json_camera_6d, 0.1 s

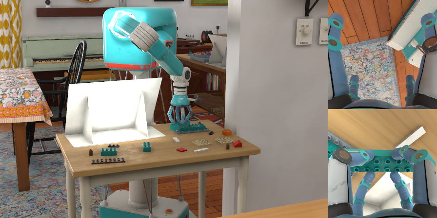R 72 55 2041, -1 97 23, -97 4 -22, 39, tips 0 -26 122, 27 0 122, 0 27 122, -26 0 122. L -95 209 2860, 5 98 17, 80 6 -59, 126, tips 0 73 123, 73 0 123, 0 -73 123, -73 0 123. Base. Camera 1339, 0 -97 -23
{"right": {"position": [0.072, 0.055, 2.041], "rotation": [0.228, 0.225, -0.947, -0.974, 0.045, -0.224], "gripper": 0.039, "thumb": [0.000, -0.026, 0.122], "index": [0.027, 0.000, 0.122], "middle": [0.000, 0.027, 0.122], "ring": [-0.026, 0.000, 0.122]}, "left": {"position": [-0.095, 0.209, 2.860], "rotation": [0.592, -0.172, 0.787, 0.804, 0.061, -0.592], "gripper": 0.126, "thumb": [0.000, 0.073, 0.123], "index": [0.073, 0.000, 0.123], "middle": [0.000, -0.073, 0.123], "ring": [-0.073, 0.000, 0.123]}, "base": [0.000, 0.000, 0.000]}

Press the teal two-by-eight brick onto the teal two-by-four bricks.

{"right": {"position": [0.086, 0.050, 2.062], "rotation": [0.075, 0.230, -0.970, -0.997, 0.008, -0.075], "gripper": 0.024, "thumb": [0.000, -0.005, 0.111], "index": [-0.006, 0.000, 0.103], "middle": [0.000, -0.005, 0.103], "ring": [0.007, 0.000, 0.102]}, "left": {"position": [-0.095, 0.209, 2.860], "rotation": [0.593, -0.172, 0.787, 0.803, 0.062, -0.592], "gripper": 0.126, "thumb": [0.000, 0.073, 0.123], "index": [0.073, 0.000, 0.123], "middle": [0.000, -0.073, 0.123], "ring": [-0.073, 0.000, 0.123]}, "base": [0.000, 0.000, 0.000]}
